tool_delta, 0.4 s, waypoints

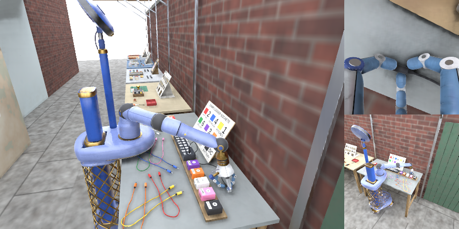R 277 774 848, 19 97 -12, -5 13 99, 22, tips 0 -18 131, 17 9 132, -17 9 133. Base. Camera 1618, -1 38 92, 100 2 0

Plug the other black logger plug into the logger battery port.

R499499489500500500501t500498500i501501500m500500500 B500500500
